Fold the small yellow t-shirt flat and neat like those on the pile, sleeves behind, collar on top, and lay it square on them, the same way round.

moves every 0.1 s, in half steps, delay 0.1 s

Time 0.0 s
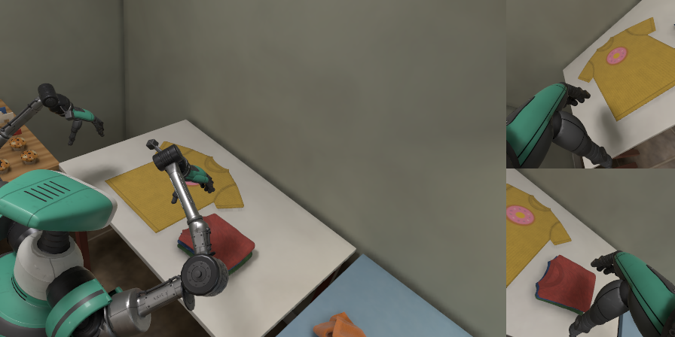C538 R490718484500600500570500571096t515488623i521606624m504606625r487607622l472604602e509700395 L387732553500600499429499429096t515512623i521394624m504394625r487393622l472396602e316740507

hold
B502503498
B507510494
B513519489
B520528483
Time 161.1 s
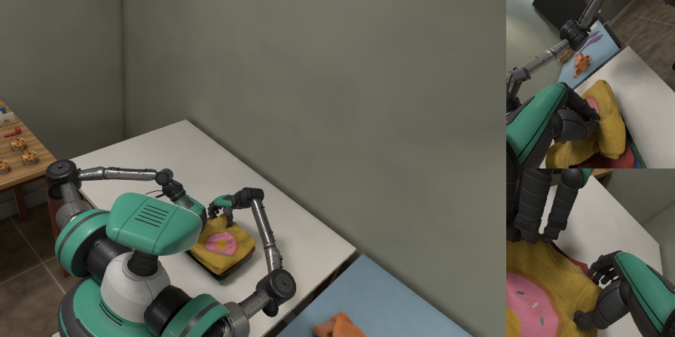C538 R519777516500600500421500561062t515505623i521583625m504582625r488582621l472584609e564749427 L498768487527596492424526559000t515460625i522448626m504449626r488453621l472451609e385739504

R496498502t500502500i500499500
R494500502t499503501
R494500504t500505501
R496500504t500506501
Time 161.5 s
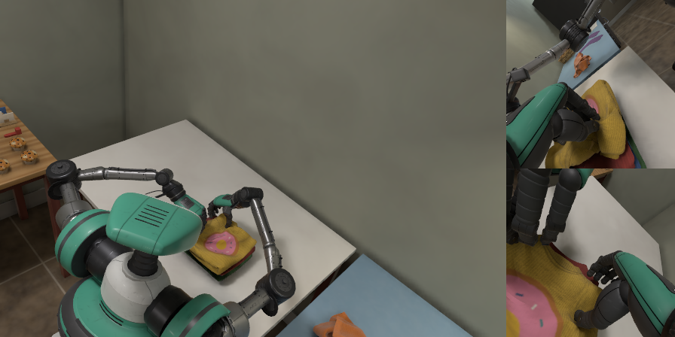C538 R518777517500600500421500561060t515507624i521581625m504582625r488582621l472584609e563749427 L498768487527596492424526559000t515460625i522448626m504449626r488453621l472451609e385739504

R496500504
R494500502
R494500502
R496498504
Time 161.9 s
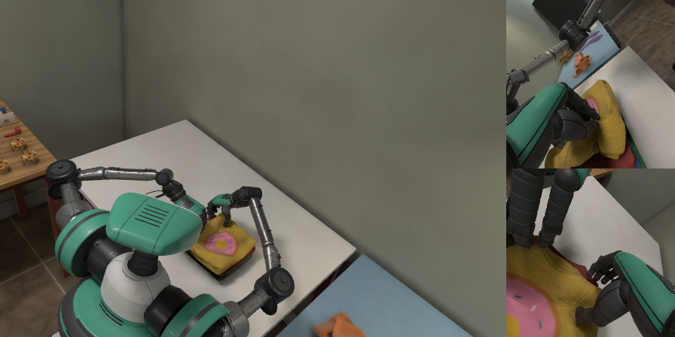C538 R517777518500600500421500561055t515512624i521581625m504582625r488582621l472584609e563749428 L498768487527596492424526559000t515460625i522448626m504449626r488453621l472451609e385739504

R496498504
R494500502
R494500502
R494500504
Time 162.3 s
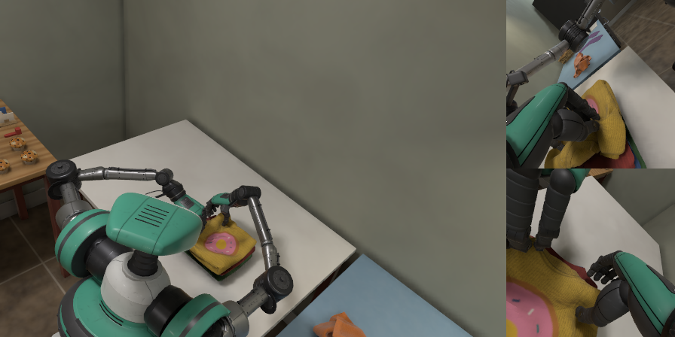C538 R516777518500600500421500561055t515512624i521581625m504582625r488582621l472584609e562748429 L498768488527596492424526559000t515460625i522448626m504449626r488453621l472451609e385739504

R496498504
R498492502
R500484500
R500482500
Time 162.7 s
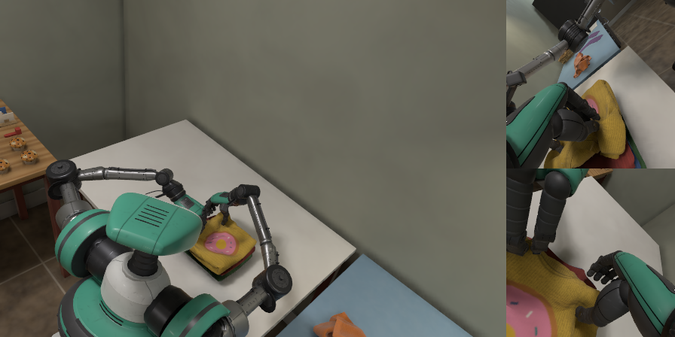C538 R516776519500600500421500561055t515512624i521581625m504582625r488582621l472584609e561748429 L498768488527596492424526559000t515460625i522448626m504449626r488453621l472451609e385739504

R500482500
R500482498
R500480498
R500480500e502484502
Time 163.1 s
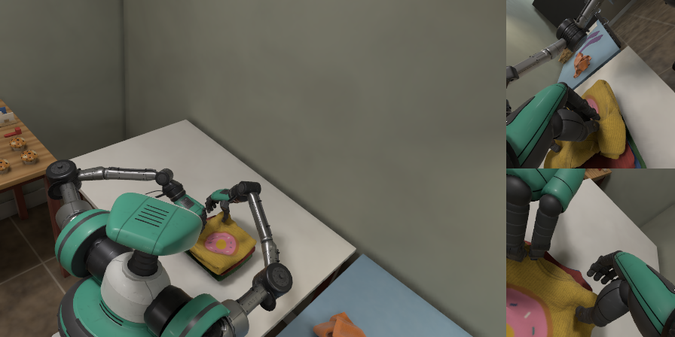C538 R516772519500600500421500561054t515512624i521581625m504582625r488582621l472584609e561746430 L498768488527596492424526559000t515460625i522448626m504449626r488453621l472451609e385739504

R500482500
R500490500
hold
hold
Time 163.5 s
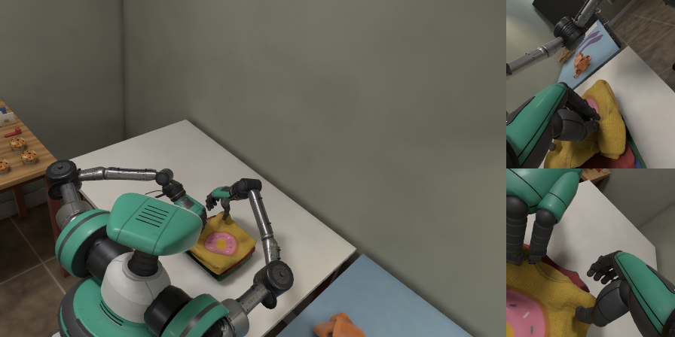C538 R516769519500600500421500561054t515512624i521581625m504582625r488582621l472584609e561744430 L498768487527596492424526559000t515460625i522448626m504449626r488453621l472451609e385740504

hold
R508498500
R518500502
R524500504
R524502504
R520504504
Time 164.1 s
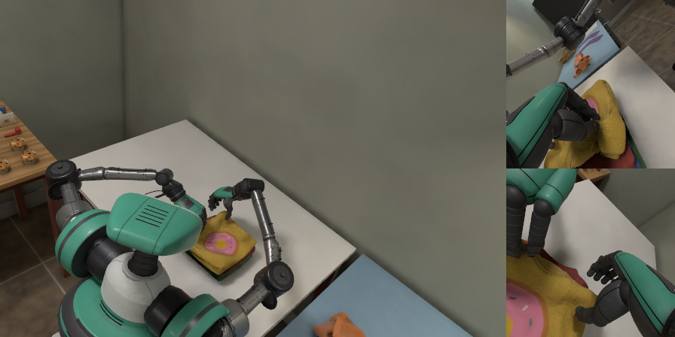C538 R519769519500600500421500561054t515512624i521581625m504582625r488582621l472584609e561744430 L498768487527596492424526559000t515460625i522448626m504449626r488453621l472451609e385740504

R516506504
R512512504
R510518502
R506520502
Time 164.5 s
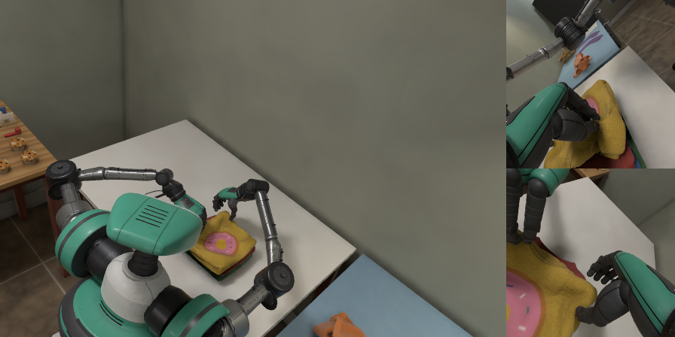C538 R523771520500600500421500561054t515512624i521581625m504582625r488582621l472584609e562745430 L498768488527596492424526559000t515460625i522448626m504449626r488453621l472451609e385740504

R504518502
R500512500
hold
hold
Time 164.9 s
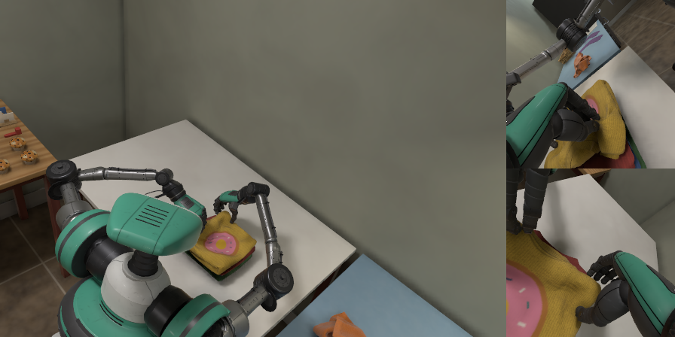C538 R524775521500600500421500561054t515512624i521581625m504582625r488582621l472584609e562747429 L498768488527596492424526559000t515460625i522448626m504449626r488453621l472451609e385740504

hold
Rt500505500i500495500m500495500r500495501l500496500
hold
Ri500495500m500495500r500495500l500496500
Rt500504500i500495500m500495500r500495500l500496500
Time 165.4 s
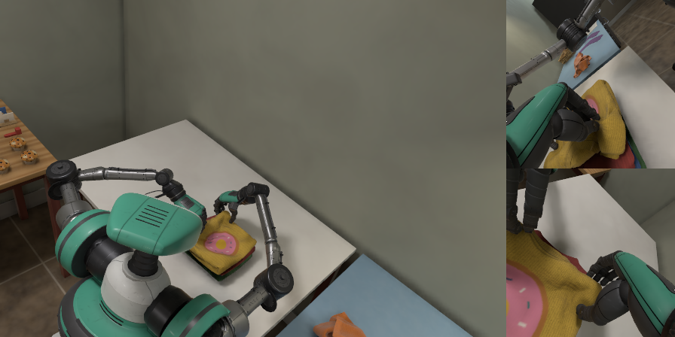C538 R524775521500600500421500561046t515516624i521577625m504577625r488577622l472580609e562747429 L498768488527596492424526559000t515460625i522448626m504449626r488453621l472451609e385740504

Rt500504500i500495500m500495500r500495500l500496500
Rt500504500i500495500m500495500r500495500l500496500
Rt500504500i500495500m500495500r500495500l500496500
Rt500504500i500495500m500495500r500495500l500496500
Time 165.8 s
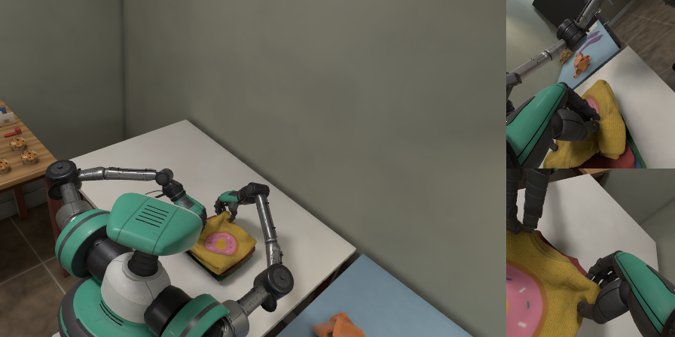C538 R524775521500600500421500561036t515520624i521571625m504571625r488571622l472575609e562747429 L498768487527596492424526559000t515460625i522448626m504449626r488453621l472451609e385740504

Rt500505500i500495500m500495500r500495500l500496500
Rt500505500i500495500m500495500r500495500l500495500
Rt500505500i500495500m500494500r500495500l500495500
Rt500505500i500495500m500494500r500495500l500494500
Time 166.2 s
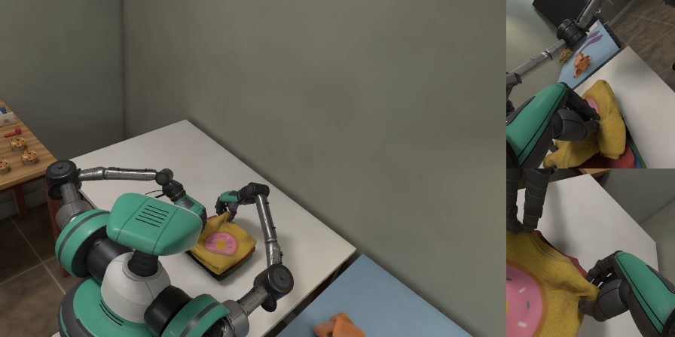C538 R524775521500600500421500561025t515525625i521565626m504565626r488565622l472570610e562747429 L498768487527596492424526559000t515460625i522448626m504449626r488453621l472451609e385740504

Rt500505500i500494500m500494500r500495500l500494500
Rt500506500i500494500m500494500r500495500l501494500
Rt499506500i500494500m500494500r500495500l501494500
Rt499507499i500493499m500493499r500494500l500494500
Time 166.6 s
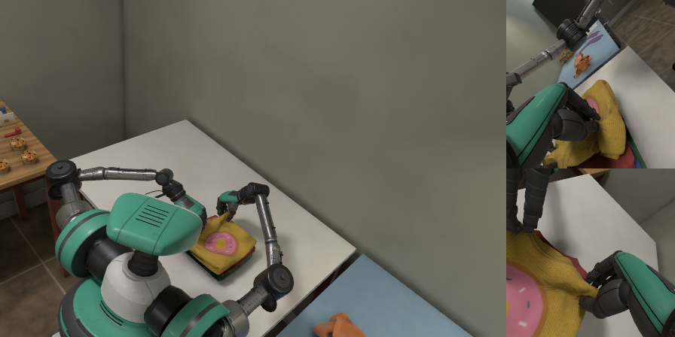C538 R524775521500600500421500561014t516529625i521559626m504558626r488559622l472562610e562747429 L498768487527596492424526559000t515460625i522448626m504449626r488453621l472451609e385740504

Rt499508499i500492499m500493499r500494500l500494500
Rt500504499i500492499m500493499r500494500l500494500
Ri500492499m500492499r500494500l500494500
Rt500513497i499493498m500495498r500495499l500494500
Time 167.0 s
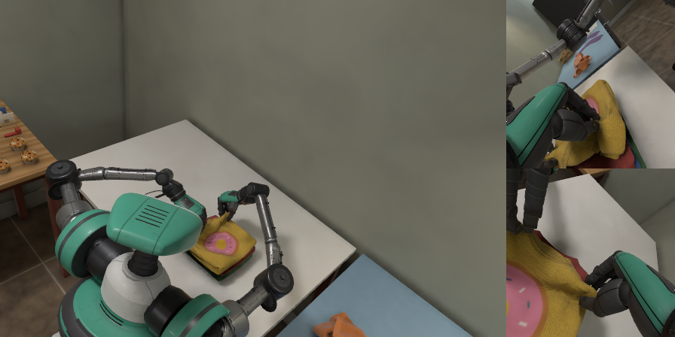C538 R524775521500600500421500561010t515528626i522554627m504553627r488551622l472554610e562747429 L498768487527596492424526559000t515460625i522448626m504449626r488453621l472451609e385740504

Rt502531490i498485494m501492495
Rt505546480i497479490m502488493
Rt506549475i497476488m502486492
Rt506549475
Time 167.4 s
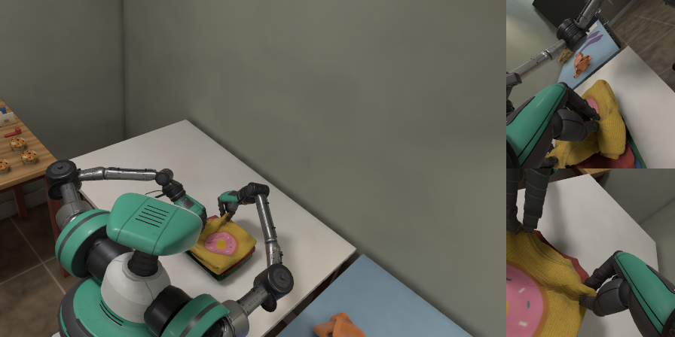C538 R524775521500600500421500561007t516530626i522552626m506552627r487549622l472549610e562747429 L498768487527596492424526559000t515460625i522448626m504449626r488453621l472451609e385740504

Rm500485492
Rt506548475i497473487m504485492
hold
hold
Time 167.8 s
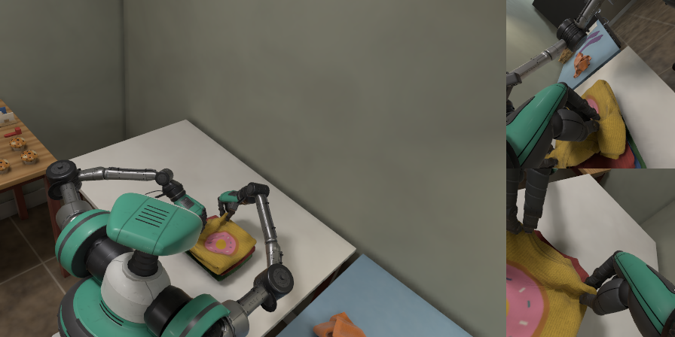C538 R524775521500600500421500561006t516532626i521552626m506553627r487549622l472549610e562747429 L498768487527596492424526559000t515460625i522448626m504449626r488453621l472451609e385740504

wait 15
R500498500
R500490498500500498500 L502496498
R500482498498500496500 L502490496498500498500
R500474498496500494500 L504486496498500496500
R500472496496500494500 L504486496498500496500
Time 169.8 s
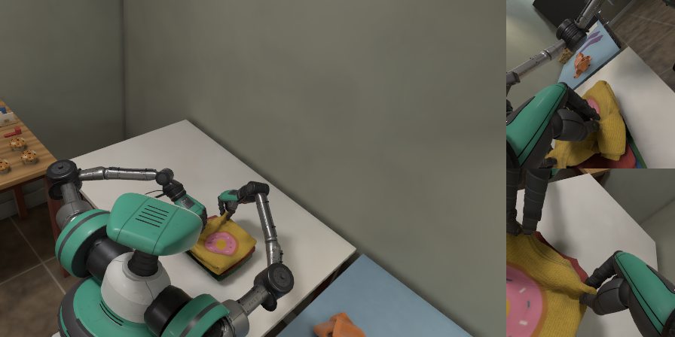C538 R524773520501600499421501561006t516532626i521552626m506553627r487549622l472549610e561745430 L498767487527596492424527559000t515460625i522448626m504449626r488453621l472451609e385740504

R502468494496500494500 L506484494496500496500
R504468494494500494500 L506482494496500496500
R504468494494500492500 L508480494496500494500
R504470494494500490500 L508480494
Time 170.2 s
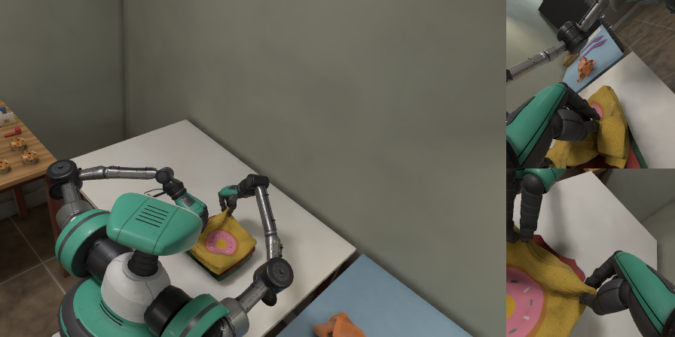C538 R524766519506600496421507561006t516532626i521552626m506552627r487549622l472549610e560741431 L499764486530595490425530558000t515460625i522448626m504449626r488453621l472451609e385739505

R506472494492500490500 L506480492496500496500
R508474492492500490500 L506482492496500496500
R508476492492500490500 L508484494498500496500
R508480492492500490500 L508484494498500496500
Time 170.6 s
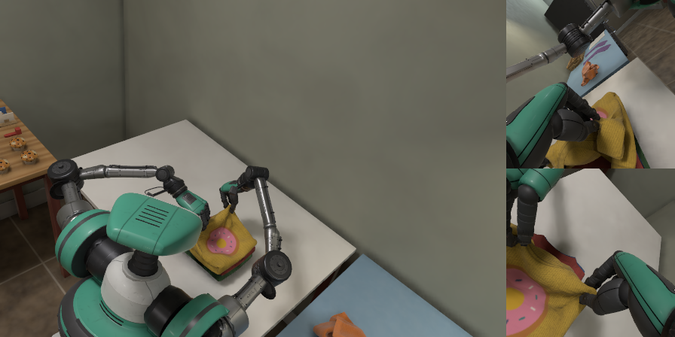C538 R526761518512599490422516561006t516531626i521552626m506552627r487549622l472549610e558735433 L501760484533593487426534557000t515460625i522448626m504449626r488453621l472451609e386739505

R508482494494500490500 L506486494498500496500
R506486494496500492500m500484492e494478502 L504488494498500496500
R504492496
hold
